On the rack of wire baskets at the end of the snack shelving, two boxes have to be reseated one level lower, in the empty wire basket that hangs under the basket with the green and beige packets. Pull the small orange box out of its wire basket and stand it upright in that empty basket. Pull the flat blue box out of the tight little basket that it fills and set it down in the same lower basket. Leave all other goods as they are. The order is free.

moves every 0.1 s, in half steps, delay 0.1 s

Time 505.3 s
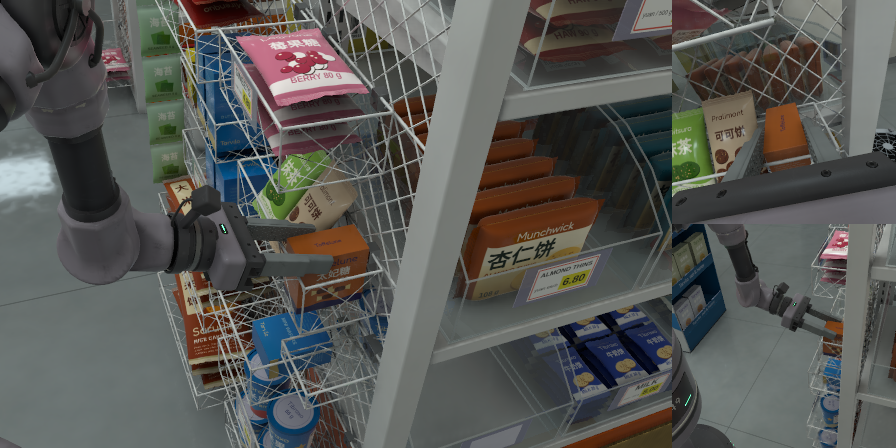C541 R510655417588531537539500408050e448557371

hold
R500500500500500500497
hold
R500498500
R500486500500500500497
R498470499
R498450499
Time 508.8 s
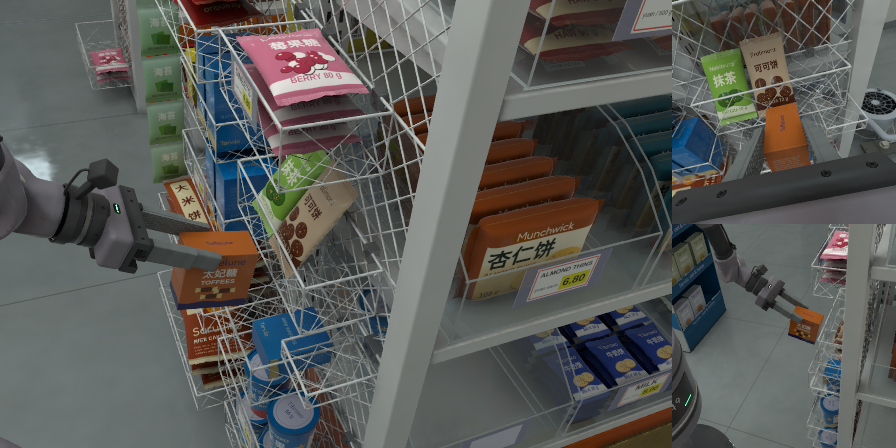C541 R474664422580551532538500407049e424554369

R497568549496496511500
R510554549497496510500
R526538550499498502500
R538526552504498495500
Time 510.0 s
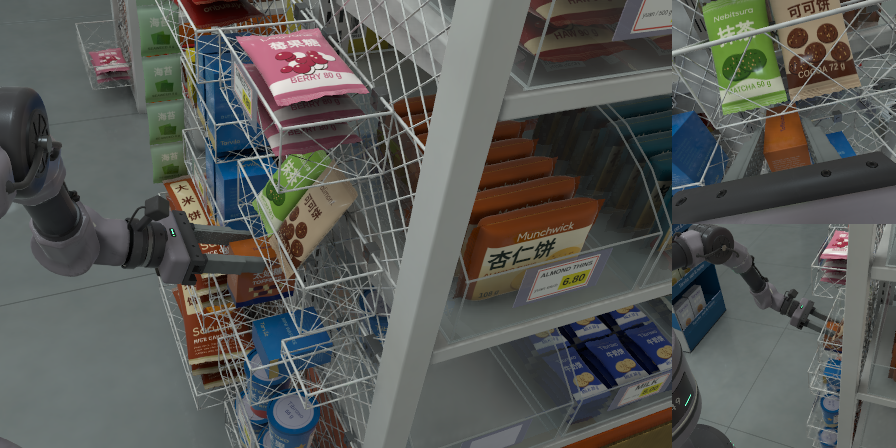C541 R488687446587534537540500408049e432595378

R517558518501496496500
R513556510501496498500
R509548505
R503540503
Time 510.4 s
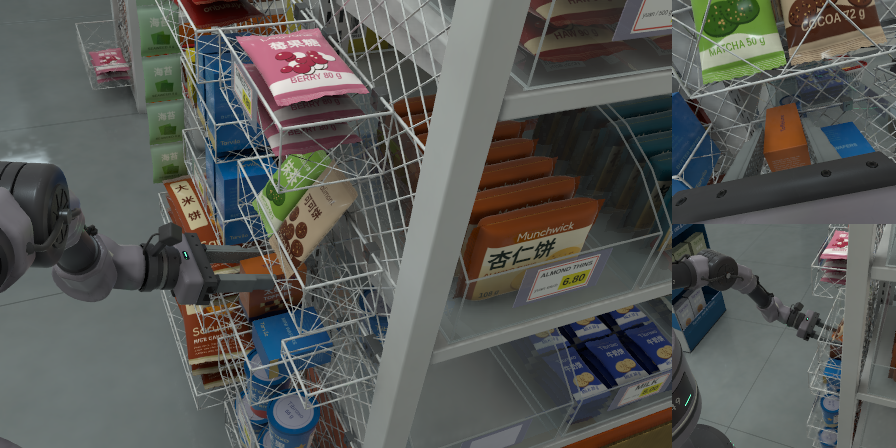C541 R492700449587531539541500409049e434613375

R501524503
R499510502500498500515
hold
hold
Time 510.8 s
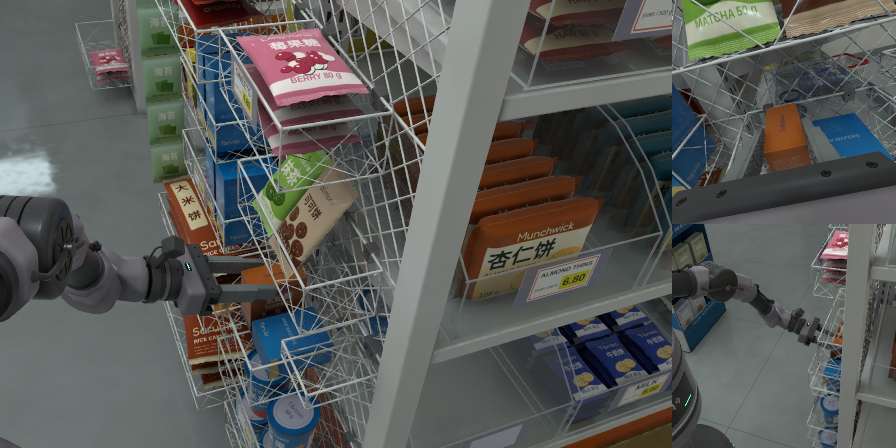C541 R492704450586531540542500409050e435621373

hold
hold
hold
R495488496499500504500
R487476494498500508500
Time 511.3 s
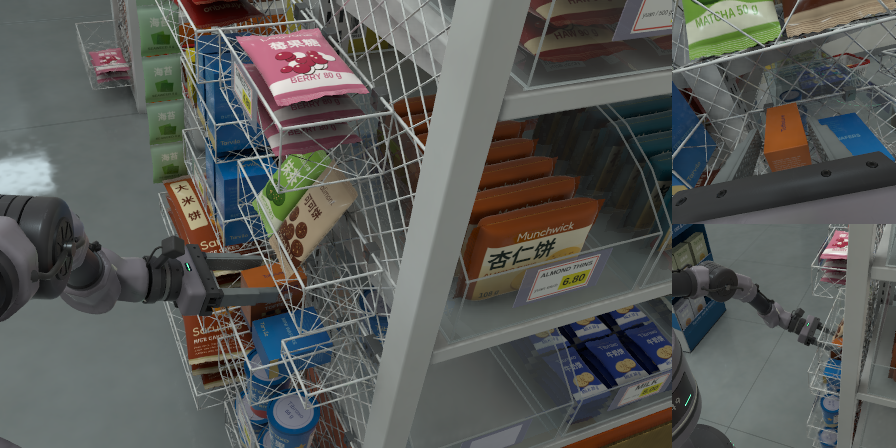C541 R492704450586531540542500409064e435621373

R474466488494500513500
R460462481490500518500
R449464476490502520500
R445470475490502520500
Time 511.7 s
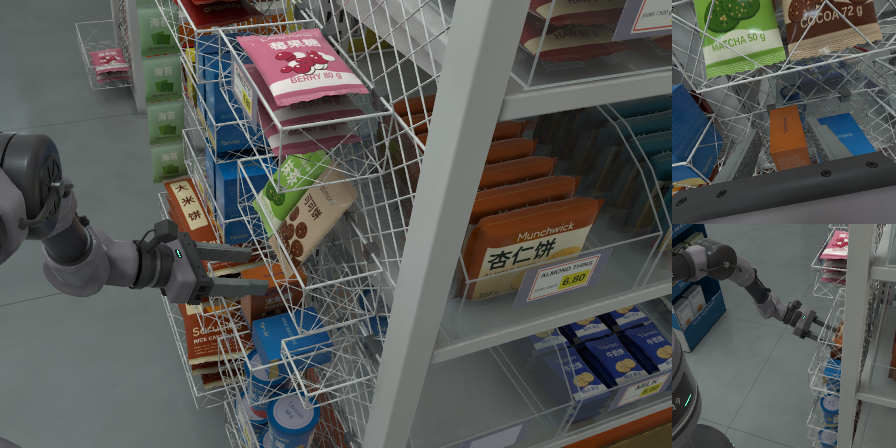C541 R486697447583540539543500410064e433603377

R443476474490502518500
R445482475493502515500
R452488479494502513500
R462494482495502511500
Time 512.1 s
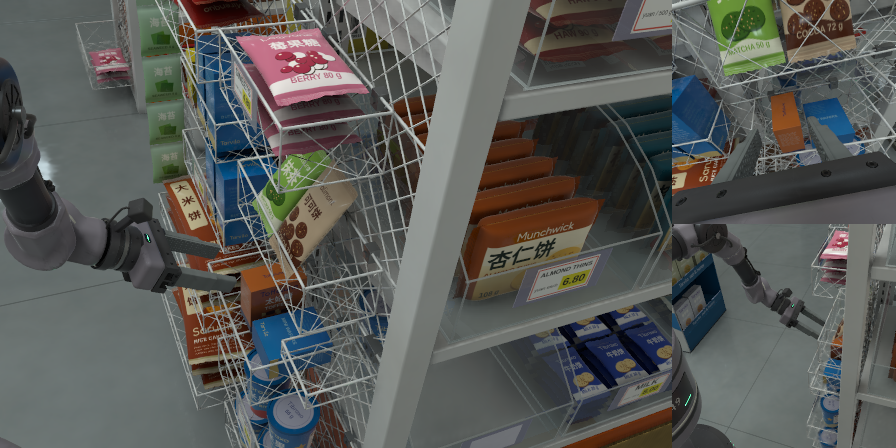C541 R474692442577553537543500410064e427587377

R478496491
hold
R500500500
hold
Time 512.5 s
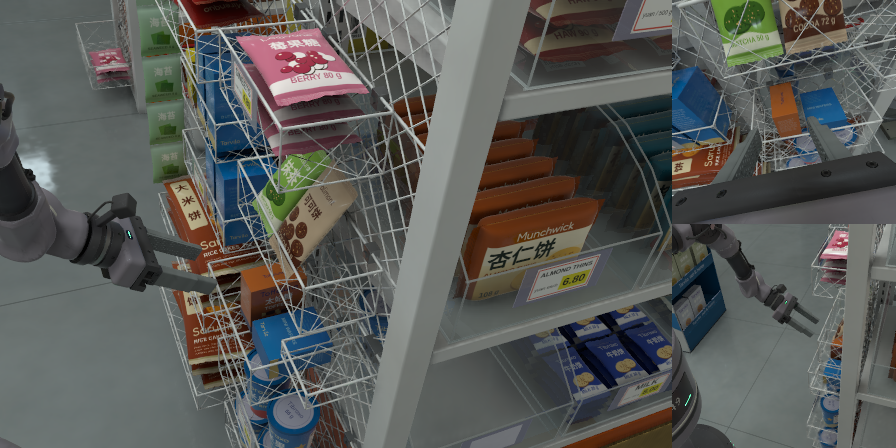C541 R469691439574557535542500409064e424583377

hold
hold
hold
hold
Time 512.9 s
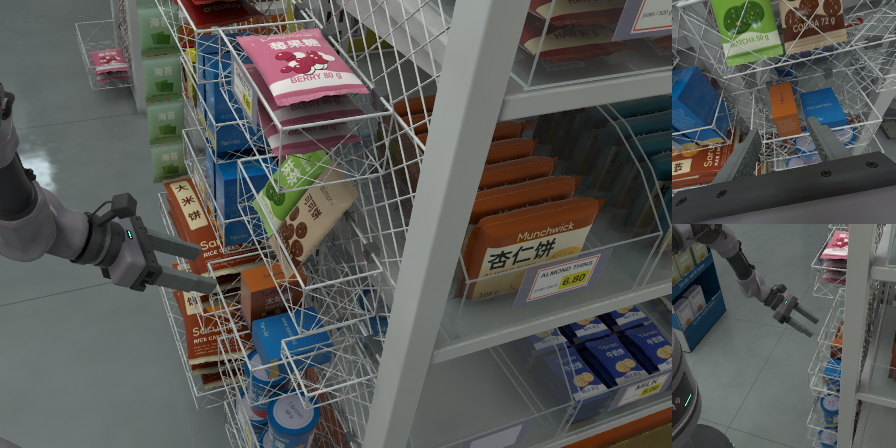C541 R469691439574557535542500409064e424583377

hold
hold
hold
hold
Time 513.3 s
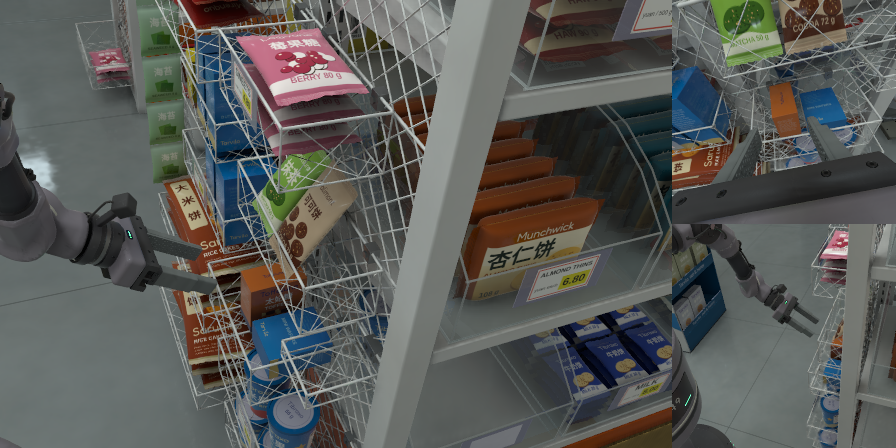C541 R469691439574557535542500409064e424583377

done
